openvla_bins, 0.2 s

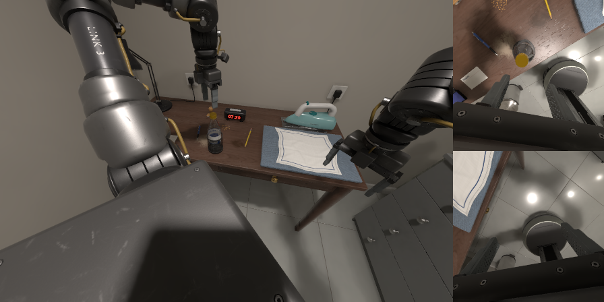R 341 69 426, 0 69 72, 54 61 -58, 110. L -64 -196 588, 0 69 72, 54 61 -58, 64. Camera 1349, 0 -69 -72

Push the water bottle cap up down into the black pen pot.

128 128 128 128 128 128 255 128 128 128 128 128 128 149
